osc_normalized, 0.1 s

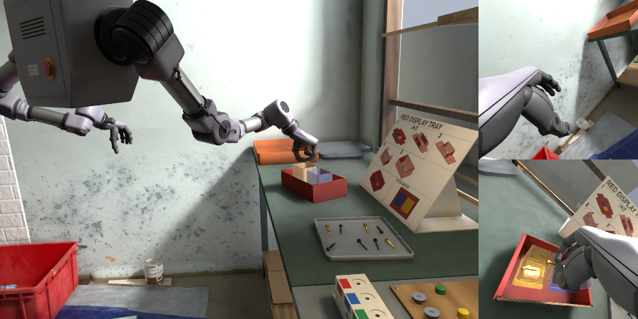R 677 -250 103, 0 -1 -100, 71 -71 0, 0, tips 15 38 108, 21 52 110, 5 45 63, -12 42 56, -28 40 51. L 350 411 171, 22 9 -97, -91 -34 -24, 70, tips 15 -4 124, 24 -89 125, 5 -89 125, -15 -90 122, -37 -90 109. Base. Camera -450 -877 450, 74 62 -25, 63 -77 -5

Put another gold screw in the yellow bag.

[0.021, 0.025, -0.029, -0.001, -0.001, 0.004, 1.00, -0.003, -0.009, 0.003, 0.000, 0.009, 0.003, 0.000, 0.000, 0.010, 0.000, 0.000, 0.000, -0.001, -0.010, 0.000, 0.000, 0.000, 0.000, 0.000, 0.000, 0.000, -0.46, 0.000, 0.000, 0.000, 0.000, 0.000, 0.000, 0.000, 0.000, 0.000, 0.000, 0.000, 0.000, 0.000, 0.000, 0.000, 0.000, 0.000, 0.000]
